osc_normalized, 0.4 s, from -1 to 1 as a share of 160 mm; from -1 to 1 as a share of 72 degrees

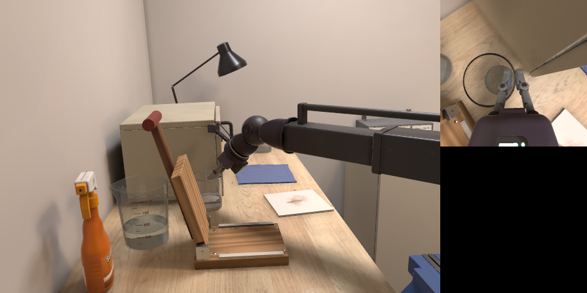R 750 -663 93, 58 -40 -71, -56 -83 1, 6. Camera 722 331 434, 0 -97 -25, -100 1 -5

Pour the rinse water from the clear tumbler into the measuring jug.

[-0.004, 0.007, 0.262, 0.003, -0.002, 0.000, 1.00]
